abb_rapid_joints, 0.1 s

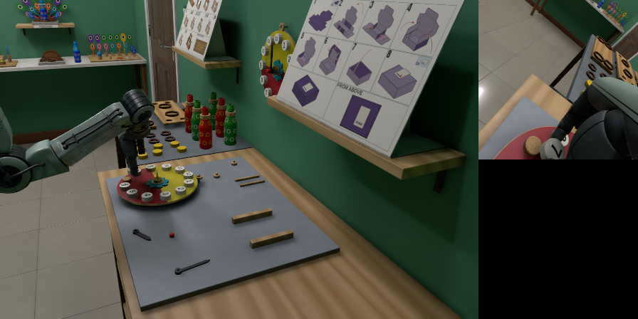R joints 34 4 113 39 -110 -73, 458 -108 88, 1 -1 -100, 58 81 -1, 14, tips 20 33 148, 21 78 150, 9 54 76, -14 51 68. Torso joints 666. Base. Camera -303 -932 610, 79 45 -42, 51 -86 2
MoveAbsJ [34.1,3.8,113.3,39.4,-109.9,-72.6], vmax, fine, tool0;
g_MoveTo 13.9;
Set_thumb [19.5,32.6,148.5];
Set_index [20.8,77.6,149.8];
Set_middle [8.5,53.5,76.3];
Set_ring [-13.5,50.9,68.2];
Set_torso [666.0];
Set_base [0.0,0.0,0.0];

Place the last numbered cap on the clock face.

MoveAbsJ [32.8,2.6,112.2,40.1,-110.6,-76.4], vmax, fine, tool0;
g_MoveTo 0.0;
Set_thumb [20.4,45.2,145.7];
Set_index [22.1,65.5,146.2];
Set_middle [8.5,53.6,76.3];
Set_ring [-13.5,50.9,68.1];
